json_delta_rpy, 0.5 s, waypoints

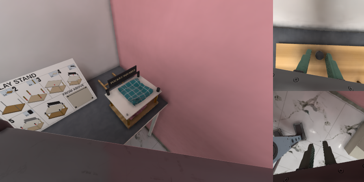R 62 -319 503, 0 0 -100, -1 -100 0, 22. L 148 885 831, 26 22 -94, 64 -77 0, 36. Base. Head 8 50. Camera 143 11 1391, 64 9 -77, 14 -99 0

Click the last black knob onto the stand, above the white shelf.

{"right": {"position": {"x": 0.2, "y": -0.1, "z": 0.0}}, "left": {"position": {"x": 0.1, "y": 0.0, "z": -0.2}, "grip": 0.00}, "head": {"pan": 0.0, "tilt": -0.1}}
